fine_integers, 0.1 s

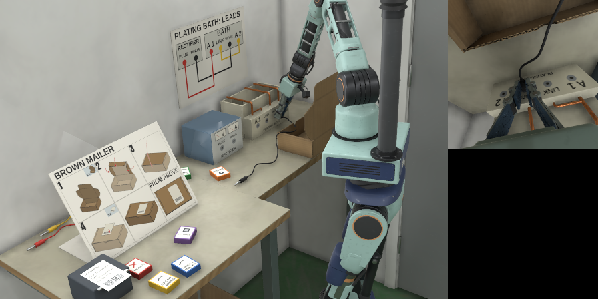R 419 -448 65, 41 -15 -90, 31 95 -1, 12. Base. Camera -263 1684 993, 37 -82 -43, -93 -37 -8
41863,-44813,6522,4247,26650,-1163,1246,0,0,0

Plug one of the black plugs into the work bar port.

41857,-44815,6525,4249,26650,-1156,3466,24,-11,4
